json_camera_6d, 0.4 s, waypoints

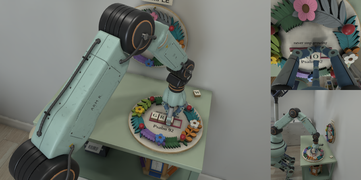R 147 104 1058, -4 75 66, 67 51 -54, 23, tips 0 -8 147, 8 3 147, -36 21 147. Base. Camera 812, 4 -74 -67
{"arm": {"position": [0.147, 0.104, 1.058], "rotation": [0.738, -0.426, 0.523, 0.673, 0.509, -0.536], "gripper": 0.023, "thumb": [0.000, -0.008, 0.147], "index": [0.008, 0.003, 0.147], "middle": [-0.036, 0.021, 0.147]}, "base": [0.000, 0.000, 0.000]}

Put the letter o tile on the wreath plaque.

{"arm": {"position": [0.147, 0.105, 1.059], "rotation": [0.739, -0.426, 0.522, 0.673, 0.508, -0.537], "gripper": 0.027, "thumb": [0.000, -0.008, 0.147], "index": [0.007, 0.004, 0.147], "middle": [-0.043, 0.026, 0.148]}, "base": [0.000, 0.000, 0.000]}
